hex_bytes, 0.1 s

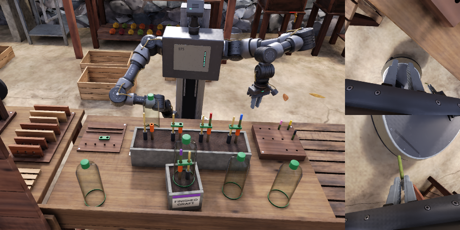R 34 1171 1291, 34 94 4, 65 -27 71, 9. L 454 843 1122, -1 100 0, -92 0 -40, 21. Base. Camera 1689, 1 63 77, 100 -2 0

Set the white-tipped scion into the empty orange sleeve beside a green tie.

7737B674C7FB788760ED6800800800800800800CF1800800800
